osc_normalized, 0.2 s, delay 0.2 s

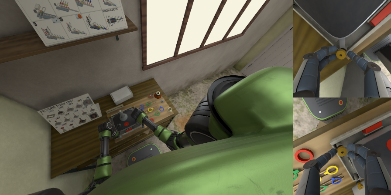R 379 -103 882, 7 22 -97, 29 93 23, 26, tips 0 -22 145, 12 21 146, -12 21 147. L 374 145 882, 18 14 -97, -78 -59 -23, 27, tips 0 22 146, 12 -22 147, -12 -21 147. Base. Camera 94 -30 1820, 47 -23 -85, -43 -90 0

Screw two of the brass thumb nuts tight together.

[0.007, 0.001, -0.002, 0.002, -0.002, 0.600, 0.58, 0.000, 0.000, 0.000, 0.000, 0.000, 0.000, 0.000, 0.000, 0.000, 0.004, 0.000, -0.002, 0.005, 0.004, 0.592, 0.58, 0.000, 0.000, 0.000, 0.000, 0.000, 0.000, 0.000, 0.000, 0.000, 0.000, 0.000, 0.000]
